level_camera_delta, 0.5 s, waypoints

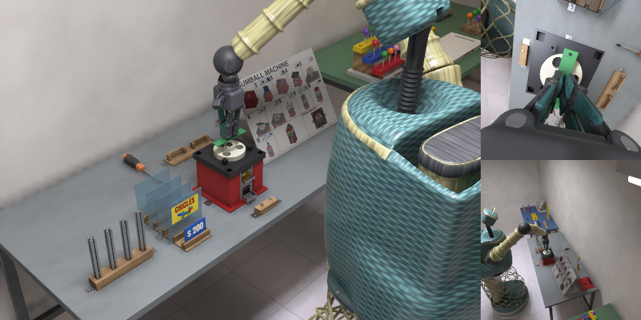R -36 963 1619, 0 100 1, -72 -1 69, 7. Base. Camera 1191, 0 55 83, 100 0 0

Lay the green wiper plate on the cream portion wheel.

R525528477499500499493 B500500500
